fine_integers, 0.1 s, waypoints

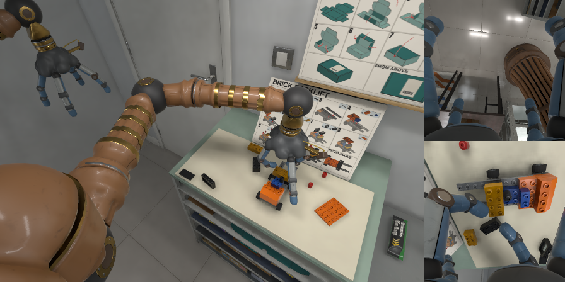R 323 -769 116, 2 -1 -100, 26 97 -1, 33, tips 0 -26 162, 147 0 157, 0 26 163, -146 0 158. L 745 -120 335, 0 0 -100, 0 -100 0, 195, tips 0 110 179, 110 0 179, 0 -110 179, -110 0 179. Base. Camera -73 -448 748, 69 -14 -71, -29 -95 -9
32334,-76905,11570,4120,30917,-141,3278,0,-2606,16235,14650,3,15715,10,2631,16254,-14571,2,15777,74504,-11957,33492,-31390,-2,33,19540,0,10977,17882,10985,-1,17878,0,-10984,17878,-10985,-1,17878,0,0,0

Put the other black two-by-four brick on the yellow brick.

35940,-75343,12016,9075,29376,-335,3099,0,-2547,16235,14460,3,15849,9,2502,16200,-14321,2,15977,74504,-11933,33486,-31410,1,16,19540,0,10978,17881,10985,-1,17878,0,-10986,17877,-10985,-1,17878,-6,34,6
